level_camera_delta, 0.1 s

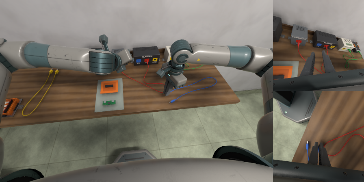R 167 520 352, 1 100 -3, -41 3 91, 6. L -43 402 477, 27 61 74, 86 -50 10, 26. Base. Camera 567, 0 82 57, 100 0 0

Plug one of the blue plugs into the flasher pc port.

R489450529485529495494 L500500500 B500500500
